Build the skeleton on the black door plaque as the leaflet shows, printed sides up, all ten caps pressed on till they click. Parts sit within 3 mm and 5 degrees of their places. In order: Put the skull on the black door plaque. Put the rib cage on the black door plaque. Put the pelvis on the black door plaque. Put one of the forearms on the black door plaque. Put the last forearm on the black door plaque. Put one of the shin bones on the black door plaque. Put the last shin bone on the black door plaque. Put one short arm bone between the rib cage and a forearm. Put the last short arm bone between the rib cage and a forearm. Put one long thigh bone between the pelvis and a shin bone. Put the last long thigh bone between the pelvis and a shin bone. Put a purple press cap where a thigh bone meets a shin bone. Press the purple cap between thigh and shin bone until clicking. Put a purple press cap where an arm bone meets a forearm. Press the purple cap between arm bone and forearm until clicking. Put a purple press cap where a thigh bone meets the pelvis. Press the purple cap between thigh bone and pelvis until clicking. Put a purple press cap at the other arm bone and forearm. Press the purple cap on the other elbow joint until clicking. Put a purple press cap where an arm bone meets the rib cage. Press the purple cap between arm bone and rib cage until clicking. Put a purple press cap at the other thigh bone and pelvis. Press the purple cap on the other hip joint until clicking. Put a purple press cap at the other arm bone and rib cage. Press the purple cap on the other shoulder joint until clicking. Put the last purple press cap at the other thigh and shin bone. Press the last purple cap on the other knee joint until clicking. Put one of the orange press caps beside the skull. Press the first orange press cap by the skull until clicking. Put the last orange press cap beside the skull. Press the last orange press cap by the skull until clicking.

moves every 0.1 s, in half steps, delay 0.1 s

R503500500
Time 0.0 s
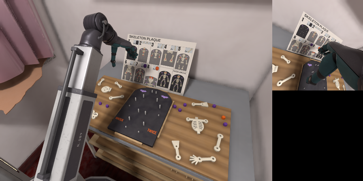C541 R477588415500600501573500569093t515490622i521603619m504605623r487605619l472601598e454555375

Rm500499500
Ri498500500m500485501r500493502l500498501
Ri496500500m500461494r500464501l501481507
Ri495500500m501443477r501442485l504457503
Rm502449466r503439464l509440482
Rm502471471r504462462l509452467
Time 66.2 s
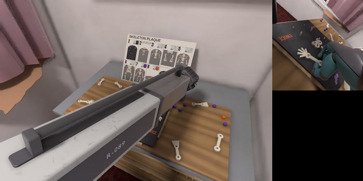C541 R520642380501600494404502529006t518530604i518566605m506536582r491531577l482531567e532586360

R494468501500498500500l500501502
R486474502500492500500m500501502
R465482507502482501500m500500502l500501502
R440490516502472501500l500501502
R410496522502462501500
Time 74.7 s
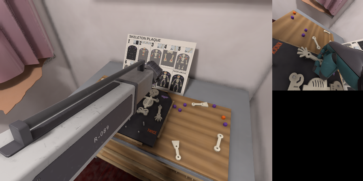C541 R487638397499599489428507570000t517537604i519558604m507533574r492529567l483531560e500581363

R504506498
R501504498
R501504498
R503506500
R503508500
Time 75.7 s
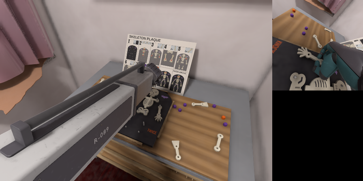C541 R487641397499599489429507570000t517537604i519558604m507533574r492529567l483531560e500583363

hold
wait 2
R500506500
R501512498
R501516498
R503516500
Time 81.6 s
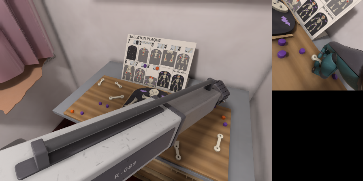C541 R571648389500600500509500600000t518535604i519562604m507536587r491532578l482532570e554591345

Ri500496500
Rt500503500
Rt500503500
Rt500499499i500499500
Rt500501498i500497499m500499497r500499496l501500498
Rm500498496l501499496
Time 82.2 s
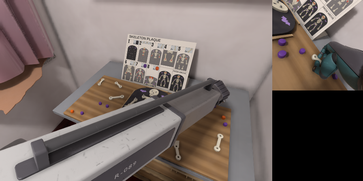C541 R571648389500600500509500600000t518536604i519561604m507536587r491532578l482532570e554591345

Rt500502499m500498496r500499496
Rm500498496r500499496l501499496
R501498498t500502500m500498496r500499496l501499496
R501490498m500499496r500499496
R501480498t500503499i500497499m500499496r500499496l501500497
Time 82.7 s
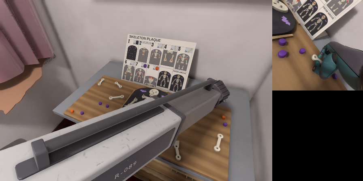C541 R571648389500600500509500600000t518537603i519560603m507533580r492530572l483530564e554591345

R501470498m500499496r500499496
R498460499500502500500m500499496r500499496
R494452498500506500500m500500497l501501499
R481456492500516500500r500500497
R467464484498528499500
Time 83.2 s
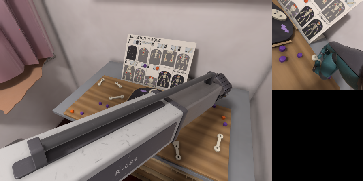C541 R570638388500600500512500599000t517537603i519559603m507533575r492529568l483531560e553584345

R449476475498542499500
R433488469498552499500
R427494465498558499500
R422496464497562498500
R420498464497564498500
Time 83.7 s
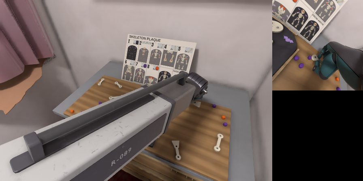C541 R554634381500600499553501585000t517537603i519559603m507533574r492529568l483531560e529578339

R420500464498564499500
R422500464497564500500
R424500465496564499500
R425500464496564499500
R424500462496564499500
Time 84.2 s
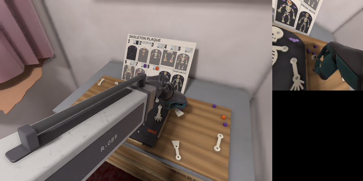C541 R533634371499600498591502542000t517537603i519559603m507533574r492529568l483531560e500576337

R424500462497564500500
R424502462497566500500
R424502462496566502500
R422502464495564504500
R427500465495562504500
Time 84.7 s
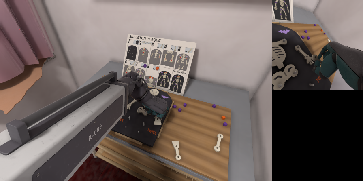C541 R512634361498600498599502484000t517537603i519559603m507533574r492529568l483531560e479576340

R430502467497558505500
R443510474498548503500
R456518479498536503500
R475518487497524505500
R489512495497512505500t501503499r500501498
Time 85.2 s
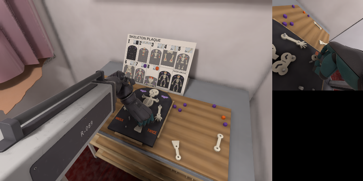C541 R497636354496600499583503444000t517537603i519559603m507533574r492529568l483531560e468577344

R498506499
hold
hold
hold
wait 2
R501506498497498500500
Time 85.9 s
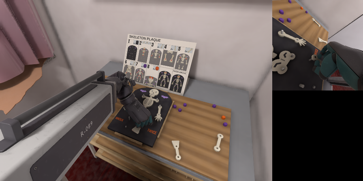C541 R496637354494600498581504442000t518537604i519559603m507533574r492530567l483531560e468578345

R501510498496494502500
R501510498
R501506498499498502500
R503504500
R503504500
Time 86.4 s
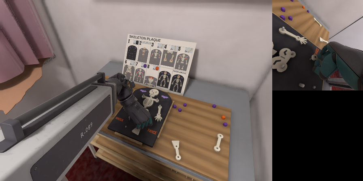C541 R495639354493600496583503444000t518537604i519559603m507533574r492530567l483531560e468580345

R503506500
R503508500
R503508500
R503506500
R503504500
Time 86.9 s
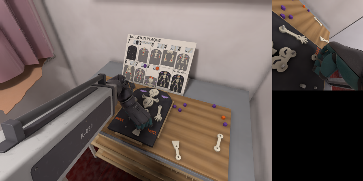C541 R495641354493600496583503444000t518537604i519559603m507533574r492530567l483531560e468581345

hold
hold
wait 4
R503508500
R503514500
R503516500
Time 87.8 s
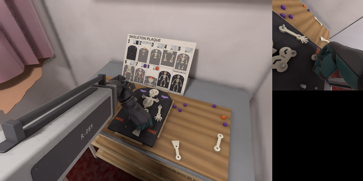C541 R495642354493600496583503444000t518537604i519559603m507533574r492530567l483531560e468582345

R503516500
R502512501
R502506501
hold
R503502500
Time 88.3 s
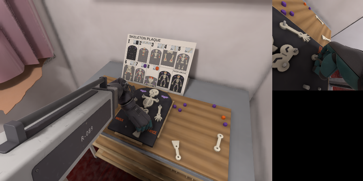C541 R495645354493600496583503444000t518537604i519559603m507533574r492530567l483531560e468585346

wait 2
Rt501502499i500499500r500500499
R503500500t500501500i500500501r500500499l500500499
Rt500499500i500501500r499500500l500500499
Rr499500500l500500501
Rt500499500i500502500r500500501l500500501
Rt500498500r501500500
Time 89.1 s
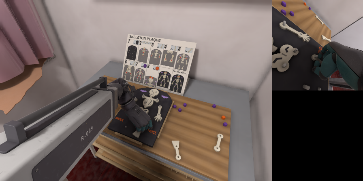C541 R495645354493600496583503444000t518536604i519560603m507533574r492530567l483531559e468585345

Rt500494500i499505501m500500501
Ri499506502m500500505r499500503l500500504
Ri499507502m500500506r499502505
R503498500i499506502m500500506r499502505
R503492500m500501505r499501504l500500505
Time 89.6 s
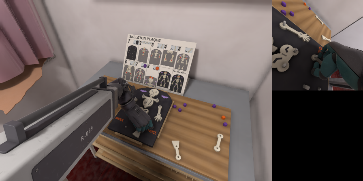C541 R495645354493600496583503444004t518530604i518565604m507533579r492531572l482531563e468585345

R503486500i499503502m499503506r499501503l500500505
R503476500i500499500m499503505
R503468500i500497500m500501502r500500502
R501460498i500497499m500501502l500501502
R502460501m500501501l500501502
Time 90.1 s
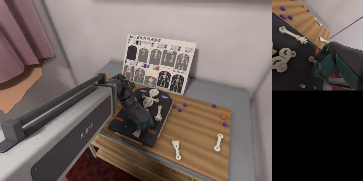C541 R495639354493600496583504444007t518530604i518567605m506535586r491532577l482531568e468581345

R502468501r500500501l500501502
R503480500i500499500l500501502
hold
hold
hold
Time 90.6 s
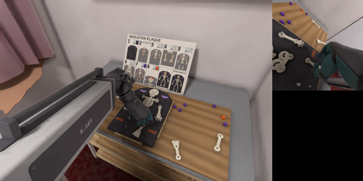C541 R495633353493600496583503444006t518530604i518566605m506536587r491532578l482532570e468575345

B499501500
B497505500
B492513500
B487522500
B483529500
B479535500
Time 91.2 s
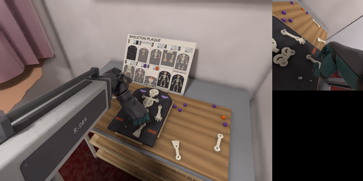C541 R488633355493600496583504444006t518530604i518566605m506536587r491532578l482532570e459575347

B476540500
B475543500
B475543500
B475542500
B476540500
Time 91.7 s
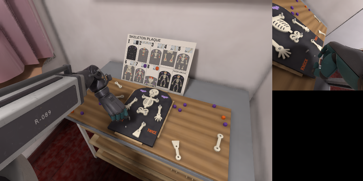C541 R467633362493600496583503444006t518530604i518566605m506536587r491532578l482532570e440575353

B479535500
R504500501 B483529500
B488521500
B493513500
hold
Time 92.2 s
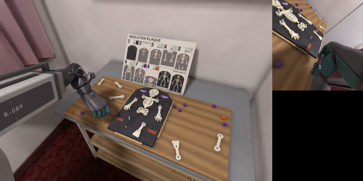C541 R448633367493600496583503444006t518530604i518566605m506536587r491532578l482532570e421575358

hold
hold
hold
R504506498
R513510495500498500500
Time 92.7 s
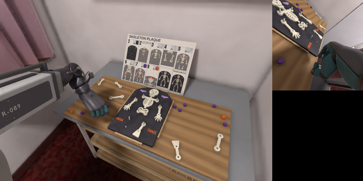C541 R447633368493600496583503444006t518530604i518566605m506536587r491532578l482532570e420575359

R532510483500494500500
R553504474501490498500
R583502471501486498500
R606500473501482498500
R623502470502480497500
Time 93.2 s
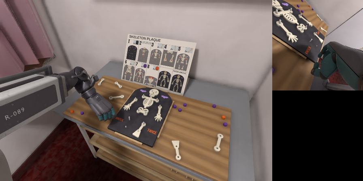C541 R458635363494600496586503450006t518530604i518566605m506536587r491532578l482532570e427576353

R630500463502480497500
R631500454502480497500
R628500445503478495500
R625500435503478495500
R619500428503478495500
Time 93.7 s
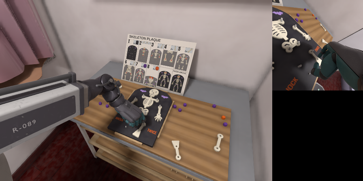C541 R490635352496600497594503467006t518530604i518566605m506536587r491532578l482532570e451576340

R612500423503478495500
R601502417503478495500
R588514415502480494500
R576528419501482496500
R567532437502484497500
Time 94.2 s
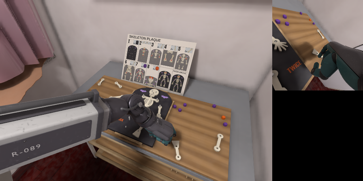C541 R518636332498600499599502486006t518530604i518566605m506536587r491532578l482532570e471578319

R559528459502488497500
R540520479
R520512490
R508504496500498500500
hold
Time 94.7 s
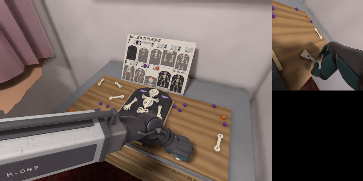C541 R530642322500600500600500494006t518530604i518566605m506536587r491532578l482532570e481583309

hold
hold
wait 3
R500502503
hold
hold
